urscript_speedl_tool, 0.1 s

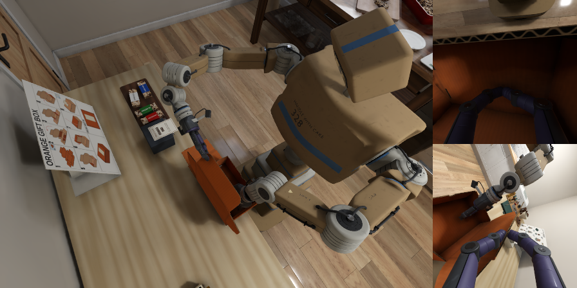R 6 670 306, 50 37 -78, -17 -85 -51, 0, tips 0 -5 145, 0 11 147. L 109 907 219, -31 95 10, 49 24 -84, 0, tips 0 3 141, 0 -8 144. Base. Camera 1781, 5 88 47, 100 -6 0

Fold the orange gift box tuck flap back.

speedl(in_tool([-0.012, -0.059, 0.018, 0.00, 0.04, -1.06]), a=5) # right
rq_move(255) # right
set_thumb([0.000, 0.000, 0.000]) # right
set_index([0.000, 0.000, 0.000]) # right
speedl(in_tool([0.000, 0.000, 0.000, 0.00, 0.00, 0.00]), a=5) # left
rq_move(255) # left
set_thumb([0.000, 0.000, 0.000]) # left
set_index([0.000, 0.000, 0.000]) # left
set_base([0.000, 0.000, 0.00])
